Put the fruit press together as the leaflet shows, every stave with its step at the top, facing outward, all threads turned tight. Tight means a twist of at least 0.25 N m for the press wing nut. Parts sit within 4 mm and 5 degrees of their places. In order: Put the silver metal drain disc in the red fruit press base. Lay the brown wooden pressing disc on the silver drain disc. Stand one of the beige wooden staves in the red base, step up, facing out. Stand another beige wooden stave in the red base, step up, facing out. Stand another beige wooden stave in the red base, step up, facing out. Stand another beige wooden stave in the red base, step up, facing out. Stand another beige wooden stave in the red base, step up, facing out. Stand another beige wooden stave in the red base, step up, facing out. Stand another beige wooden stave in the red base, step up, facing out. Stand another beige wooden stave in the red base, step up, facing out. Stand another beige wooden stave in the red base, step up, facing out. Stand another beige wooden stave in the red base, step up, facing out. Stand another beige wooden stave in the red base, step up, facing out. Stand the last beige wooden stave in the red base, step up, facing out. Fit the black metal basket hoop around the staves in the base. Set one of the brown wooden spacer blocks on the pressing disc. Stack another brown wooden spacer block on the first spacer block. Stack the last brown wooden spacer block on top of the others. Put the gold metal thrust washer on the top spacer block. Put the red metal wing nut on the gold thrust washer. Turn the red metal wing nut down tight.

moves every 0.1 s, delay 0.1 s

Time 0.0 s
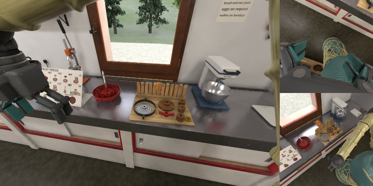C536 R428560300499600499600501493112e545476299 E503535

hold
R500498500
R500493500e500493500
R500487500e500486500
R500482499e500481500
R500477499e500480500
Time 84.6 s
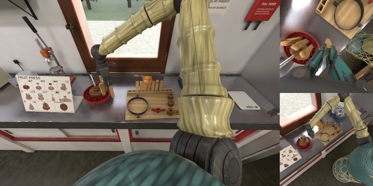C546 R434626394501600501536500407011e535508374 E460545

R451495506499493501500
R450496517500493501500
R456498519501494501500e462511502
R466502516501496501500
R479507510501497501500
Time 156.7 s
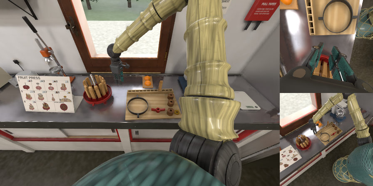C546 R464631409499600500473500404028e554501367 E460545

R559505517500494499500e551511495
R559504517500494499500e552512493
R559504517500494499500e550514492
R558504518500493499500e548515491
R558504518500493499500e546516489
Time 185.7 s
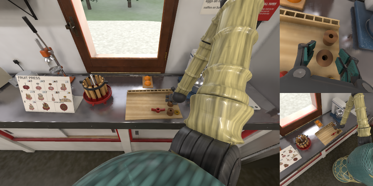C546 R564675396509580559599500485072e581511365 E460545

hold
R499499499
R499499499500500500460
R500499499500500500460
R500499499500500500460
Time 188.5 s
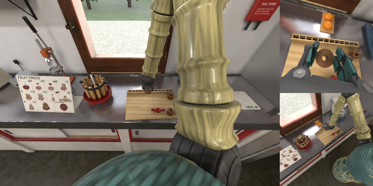C546 R507643405509580559599500484053e512479345 E460545

R445478508e440492464
R446479508e440495460
R447480508e443498459
R448480508e456500466
R450481508e469501473
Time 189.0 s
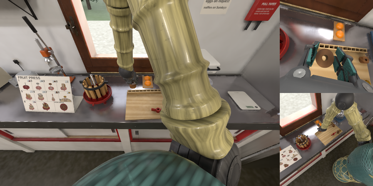C546 R479633410510580559599500484053e484476328 E460545

R450481508e486499484
R450482508e512496505
R450481508e522496515
R449481509e515500514
R446480508
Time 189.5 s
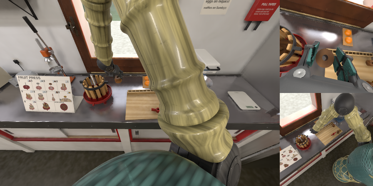C546 R448621415510580559599500484053e481476325 E460545

R443480507
R443480508
R445480509e491510509
R447480508501499501500e487511507
R447480507e485513506
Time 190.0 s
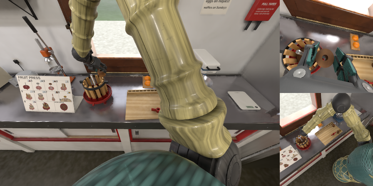C546 R418610420510580559599500484053e479482331 E460545

R456487506e485514506
R472497504e486512504
R486505502e489508502
R495509501e492506501
R499509500e495505501
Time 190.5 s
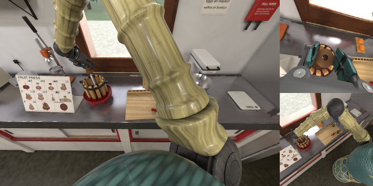C546 R401607423509580560599500485053e473487334 E460545

R501507499e497503501
R501503499e498501501
Re499500501
R500500500
hold
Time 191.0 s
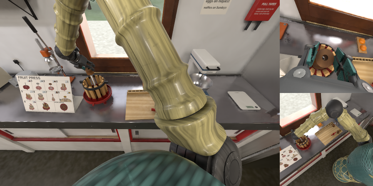C546 R401610423509580560599500485053e472488334 E460545

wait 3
R500499499
hold
hold
R501500499
hold
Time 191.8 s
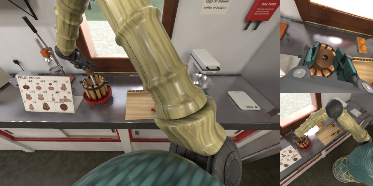C546 R401610423509580560599500485053e472488334 E460545

R500499499
hold
hold
R499503500
R499507500
R500509500
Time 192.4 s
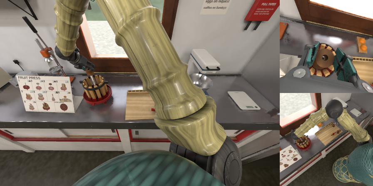C546 R401612423509580560599500485053e471489335 E460545

R500509499
R500508499
R500506499
R500504500
R500501500
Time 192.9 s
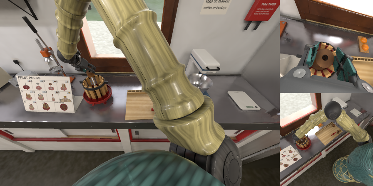C546 R401616423509580560599500485053e469491335 E460545

hold
hold
R500508499e493504498
R500519499e488510500
R499531500e484515502
R500539500e480520504
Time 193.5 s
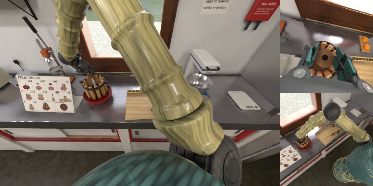C546 R401621423509580560599500485053e465494336 E460545

R500542499e478523504
R499541499e478524503
R500539499e480523503
R500534499e482521502
R500525499e487516501
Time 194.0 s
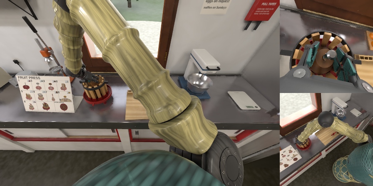C546 R401644422509580560599500485053e454507338 E460545

R500516499e492511501
R500507499e496505500
Re499501500
hold
hold
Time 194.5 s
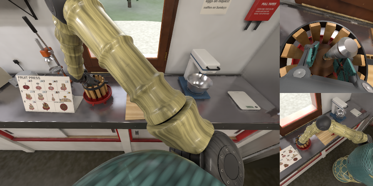C546 R400650422509580560599500485053e451510338 E460545

R500500499500500500515
hold
hold
hold
R500495499
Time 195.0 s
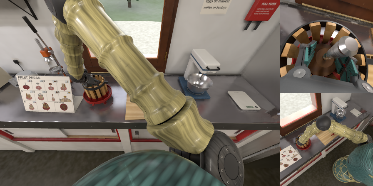C546 R401650422509580560599500485068e451510338 E460545

R500486498
R500475496
R499463494e516476493
R499455491e519471490
R498451488e522469489
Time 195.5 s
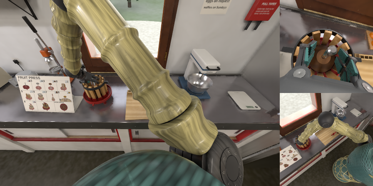C546 R400637420509580560599501485068e456503336 E460545

R498450485e523469488
R499449485e523470486
R507459487499501500516e525474490
R522477491497502500500e527480498
R538495496495503500500e529485505
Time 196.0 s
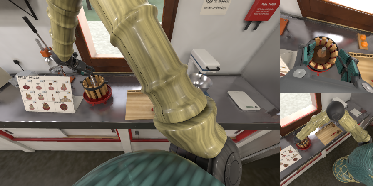C546 R404612413509581559599501484084e472484329 E460545

R551510501494504500500e531488512
R558518502493505501500e532492515
R560520501493505501500
R559519500493505501500
R559518501494505501500e535496517
